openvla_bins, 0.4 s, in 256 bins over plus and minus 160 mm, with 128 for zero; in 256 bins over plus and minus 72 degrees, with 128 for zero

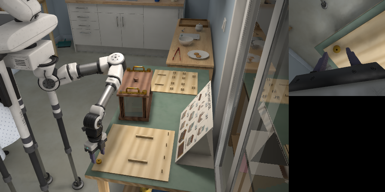R -230 301 1211, 1 84 55, 52 -47 71, 57. Base. Camera 965, -1 -84 -55

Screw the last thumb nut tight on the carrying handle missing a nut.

128 146 140 128 129 129 132 128 128 128
